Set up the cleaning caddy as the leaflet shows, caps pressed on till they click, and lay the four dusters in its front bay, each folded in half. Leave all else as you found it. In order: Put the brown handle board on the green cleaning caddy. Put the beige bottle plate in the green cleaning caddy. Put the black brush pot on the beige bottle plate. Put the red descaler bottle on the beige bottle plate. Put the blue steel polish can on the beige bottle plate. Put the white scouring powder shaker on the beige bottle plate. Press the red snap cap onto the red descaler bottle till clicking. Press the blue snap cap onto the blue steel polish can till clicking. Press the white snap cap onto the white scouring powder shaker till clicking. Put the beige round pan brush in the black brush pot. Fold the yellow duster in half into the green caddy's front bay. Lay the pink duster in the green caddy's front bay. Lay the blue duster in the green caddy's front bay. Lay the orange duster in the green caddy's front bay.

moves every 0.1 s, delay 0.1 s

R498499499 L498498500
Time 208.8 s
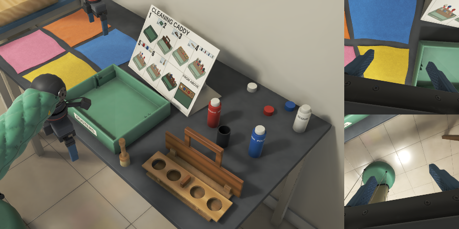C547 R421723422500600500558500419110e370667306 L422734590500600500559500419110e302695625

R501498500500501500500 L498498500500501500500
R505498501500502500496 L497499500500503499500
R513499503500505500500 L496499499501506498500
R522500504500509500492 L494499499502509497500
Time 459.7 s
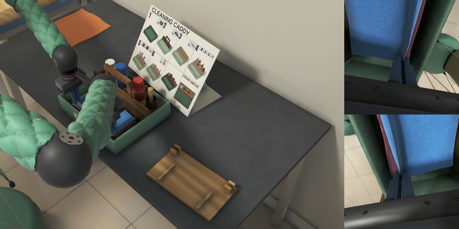C547 R443773480501600500570500571005e439665366 L403773520500600500430500429004e322693613

hold
hold
R499498500500500500516 L499498500500500500516
hold
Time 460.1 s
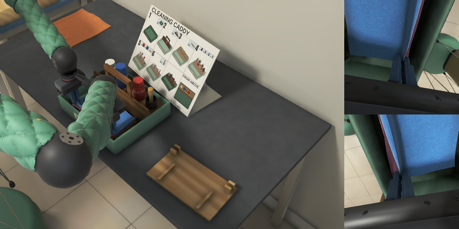C547 R443774480500600500570500571005e439665366 L403774519500600500430500429004e322693613

hold
hold
hold
hold
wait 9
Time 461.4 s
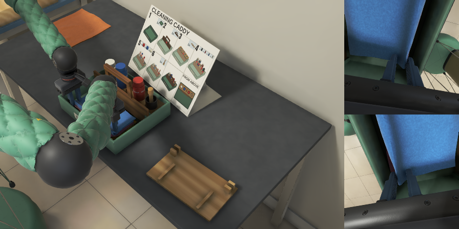C547 R443774480500600500570500571021e439665366 L403774519500600500430500429020e322693613

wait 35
R498497500 L499498500
R498495500 L499495500
R499490500 L498490500
R499484499 L498484500
R499477499 L499478500
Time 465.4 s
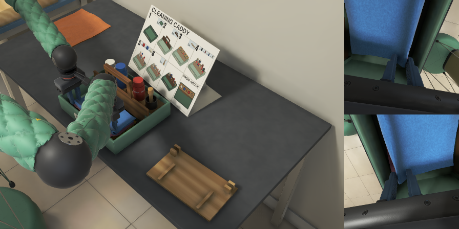C547 R443771480500600500570500571021e439664365 L403771519500600500430500429020e322692614

R499472500 L499472500
R498469501 L499469500e505484502
R498467500 L498467500
R499470500 L499471500
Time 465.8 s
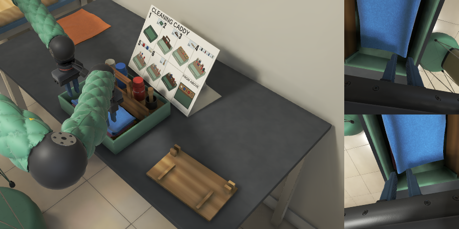C547 R443761480500600500570500571021e438661362 L403761519500600500430500429020e323687615

R499474500 L499474499
R499481500 L499480500
R499487500 L498487500
R498492500 L498493500
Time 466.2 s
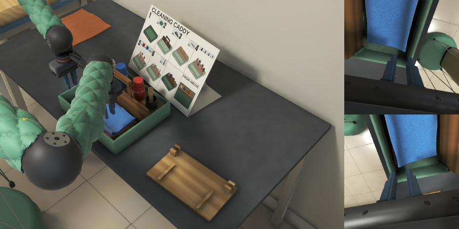C547 R443751480500600500570500571021e436657360 L403751519500600500430500429020e324682616

R498496500
L499498500
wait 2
R496498504 L495498504
R491498510500500500504 L491498509500500499504
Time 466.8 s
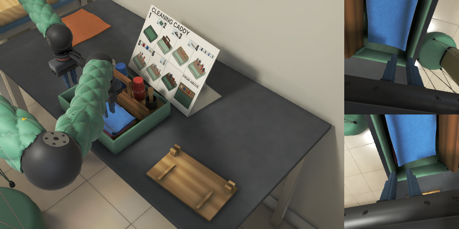C547 R443750480500600500570500571021e436657360 L403750519500600500430500429020e324681616

R484497520e513509522 L485498520
R478497528500500500509 L479497528500500500509
R474496535 L473497536
R469498539500500500505 L470497539500500500505e465493527
